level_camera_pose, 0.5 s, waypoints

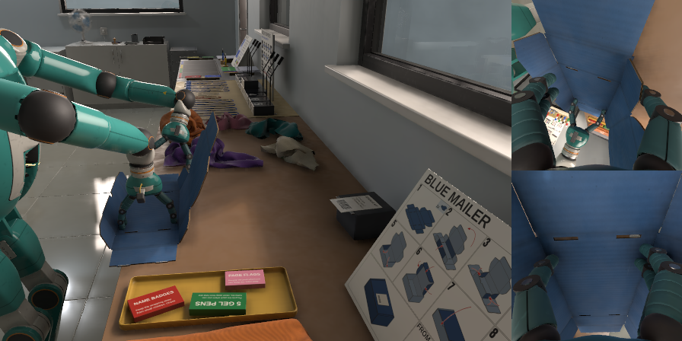R -292 557 1004, -2 99 10, -98 0 -17, 116, tips 0 -66 146, 12 69 146, -12 65 147. L -289 508 1275, -21 82 -53, 93 33 14, 116, tips 0 67 145, 12 -66 147, -12 -65 147. Base. Camera 576, 0 38 93, 100 0 0
R427639501498599510402500483116t500500500i500500500m500500500 L428627569479582447593533514116t500500500i500500500m500500500 B500500500

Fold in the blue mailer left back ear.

R426643501497599511402499483102t500498499i500488503 L414625552476587456593533514115 B501500500
